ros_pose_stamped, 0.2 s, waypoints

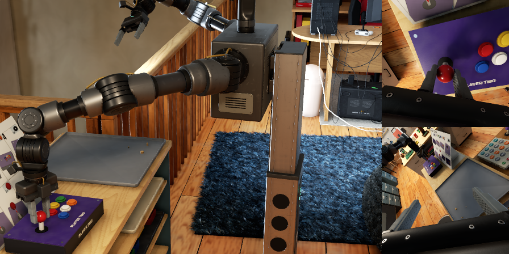R 569 -180 1298, 8 82 -57, 87 -33 -36, 110. L 512 683 962, 0 0 -100, -41 -91 0, 33. Camera -295 1952 1784, 25 -90 -36, -96 -27 0
right_pose: {position: {x: 0.5691, y: -0.1795, z: 1.2984}, orientation: {x: -0.772, y: -0.434, z: -0.267, w: 0.381}}
right_gripper: {position: 0.1100}
left_pose: {position: {x: 0.5123, y: 0.6831, z: 0.9618}, orientation: {x: 0.978, y: -0.210, z: 0.000, w: 0.000}}
left_gripper: {position: 0.0327}

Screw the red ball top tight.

right_pose: {position: {x: 0.5695, y: -0.1790, z: 1.2988}, orientation: {x: -0.772, y: -0.434, z: -0.267, w: 0.381}}
left_pose: {position: {x: 0.5121, y: 0.6832, z: 0.9607}, orientation: {x: 0.976, y: -0.218, z: 0.000, w: 0.000}}
left_gripper: {position: 0.0000}
